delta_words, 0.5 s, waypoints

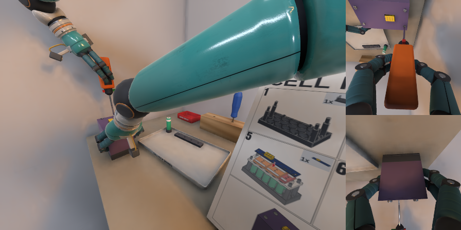R -175 210 332, -46 71 53, -76 0 -65, 73, tips 0 -48 145, 12 43 146, -12 43 146. L -253 15 458, 42 85 33, -64 1 77, 35, tips 0 26 145, 12 -27 146, -12 -27 146. Base. Head 33 20. Camera 264, 0 34 94, 100 0 0

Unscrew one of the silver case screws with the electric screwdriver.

R up 1 tipaway 0 close 15t500534493i500471494m500472494 L left 29 up 12 near 25 tipaway 0 close 15t500471488i500527491m500525491 B500500500 E499500
